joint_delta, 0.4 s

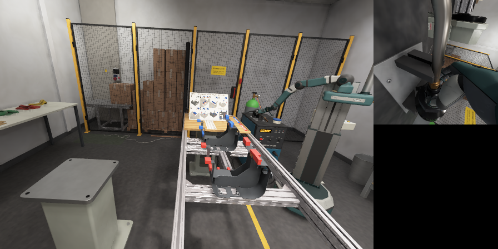R joints 109 96 54 -31 -74, -206 -682 -7, -75 -39 -54, 52 -85 -11, 41, tips 15 21 124, 22 76 125, 4 79 125. Torso joints 937. Base. Camera 2026 -225 517, -75 -56 -34, -61 79 5

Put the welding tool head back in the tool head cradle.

R501529495393541485t504525493i498481496m501494499 B500500500
